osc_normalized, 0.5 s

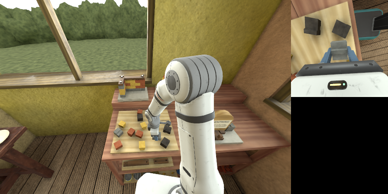R 397 136 94, 0 -17 -99, -100 -1 0, 48. Base. Head 8 39. Camera 7 162 753, 77 10 -63, 13 -99 0

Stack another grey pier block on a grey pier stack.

[0.283, -0.655, 0.155, 0.002, 0.003, 0.081, 0.27, 0.000, 0.000, 0.000, 0.000, 0.000]
